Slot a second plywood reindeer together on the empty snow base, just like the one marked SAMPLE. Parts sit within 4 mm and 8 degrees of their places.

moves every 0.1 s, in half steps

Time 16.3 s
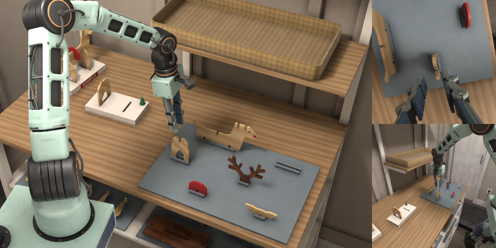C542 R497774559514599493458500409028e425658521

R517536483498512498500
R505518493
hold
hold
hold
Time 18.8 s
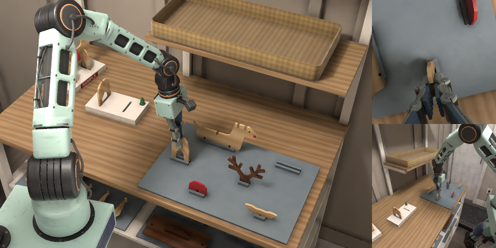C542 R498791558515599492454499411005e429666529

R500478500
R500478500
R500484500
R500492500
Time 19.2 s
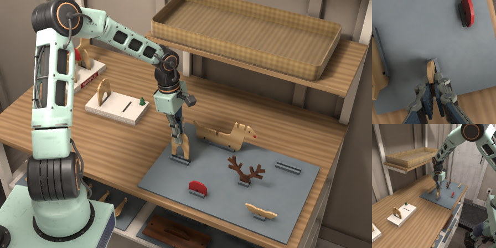C542 R498786558515599492454499411005e428664527

hold
hold
R490492508500496498500
R476484518502488498500
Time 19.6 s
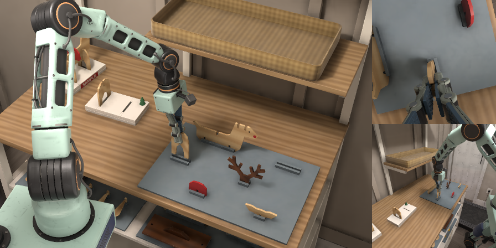C542 R497785559515599492455500411005e427663527

R455472535502476498500
R436466550502464500500
R426464560502454500500
R424466562504446501500
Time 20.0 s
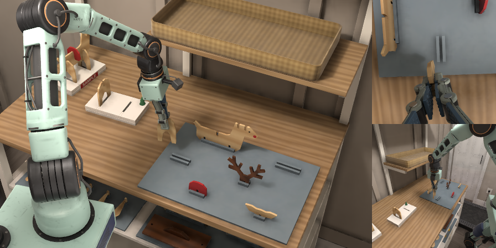C542 R487779567517599497475501403005e421658521

R429468559504446501500
R433470557504444501500
R440474554504446501500
R442478553506448501500
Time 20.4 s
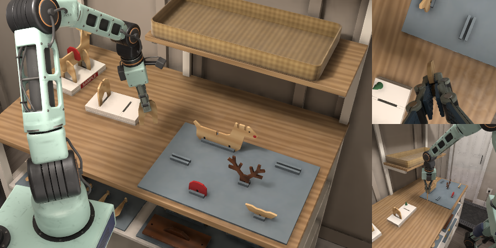C542 R471772581516598507520504402005e419654515

R443482557506448503500
R446488564504446503500
R451496569504446503500
R452504575504446503500
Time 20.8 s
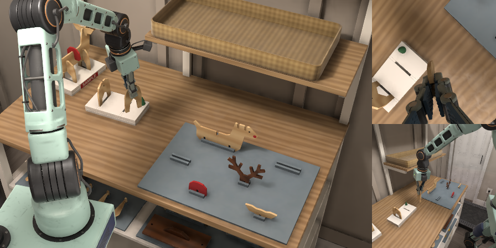C542 R459769595510598515558507419005e421654516

R460514580503446505500e519530540
R469528584503446505500e526544551
R486548579505452505500
R501562565506460503500
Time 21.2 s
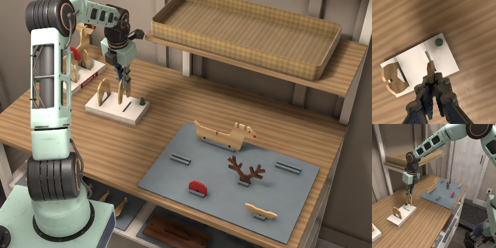C542 R452775613500598518584510447005e426664527

R507554542504474503500
R507538519502486502500
R503520505502494500500
hold
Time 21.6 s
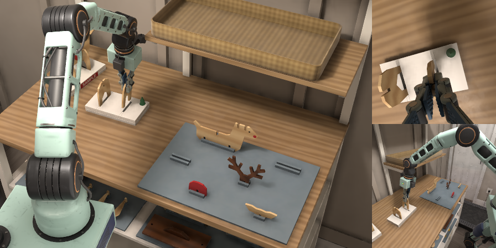C542 R453784618496598519591512459005e431671533

hold
hold
hold
R502506500
R502510500
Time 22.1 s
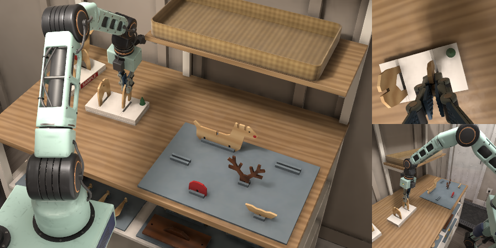C542 R453784618496598520591512459005e431671533

R500512500502498502500
R500510498
R502512498
R502508498
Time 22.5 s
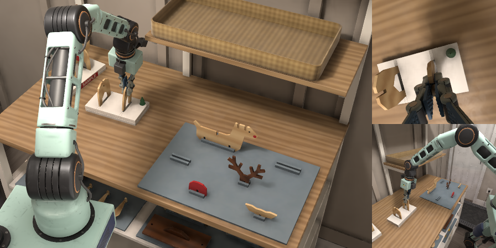C542 R454787618495598520591513460005e432671534

R504504499
R507504497
R509504497
R504504499499500496500
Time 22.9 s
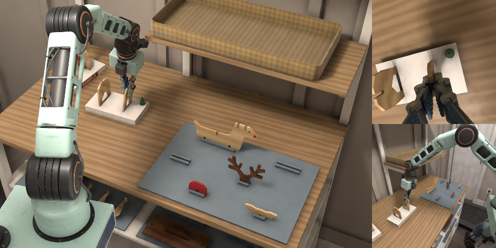C542 R454788618494598520591513460005e433672534

R498506502497500493500
R493506503496500489500
R493508503496500489500
R493508503495500491500
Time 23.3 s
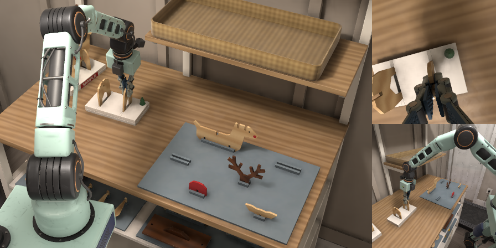C542 R453789618500598518591507460005e429673535

R493508503497500493500
R491506503497500491500
R493508503
R496508501499500496500
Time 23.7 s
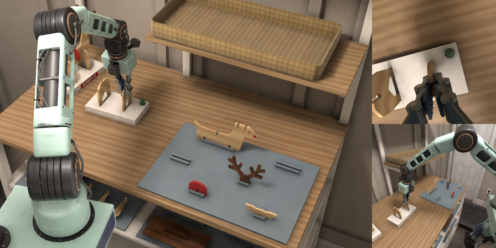C542 R452790619505599516591501460005e425675536

hold
hold
R500504500500500502522
hold
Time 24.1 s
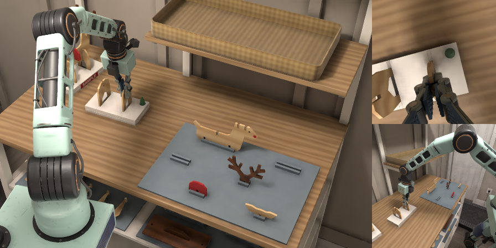C542 R452791619507599515591500460005e424676537

hold
hold
hold
hold
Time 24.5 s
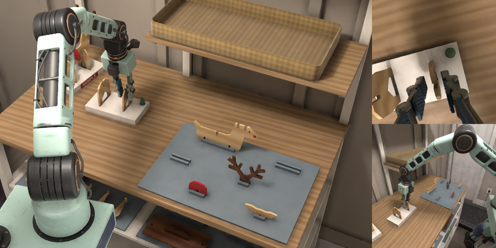C542 R452791619506599515591501460028e424676537

R500486500
R500470500
R500454500
R500450498
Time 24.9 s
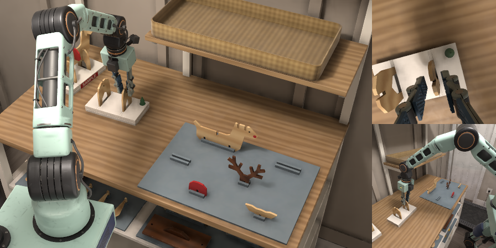C542 R452787619506599515591501460028e424673535

R501458482500504500500
R503470460500512502500
R509474428498522502500
R515472405497532504500
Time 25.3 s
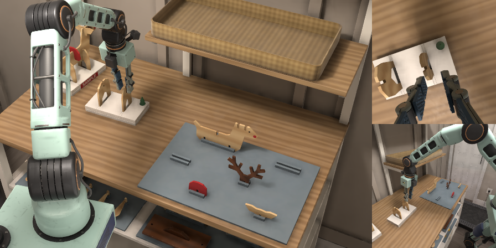C542 R453778610507599514587501451028e423665528

R515472401497538504500
R523476405497540504500
R537482407495544505500
R552486410497548508500e503472462
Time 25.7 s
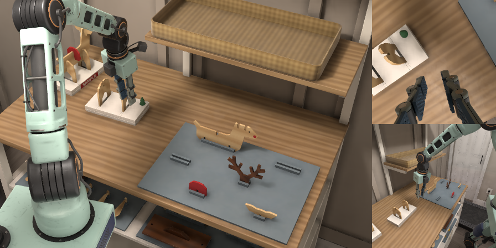C542 R458772589507599512569503428028e422653515

R566492416497552508500e509478471
R574496426497552506500
R586500440499552506500
R592504451499552506500
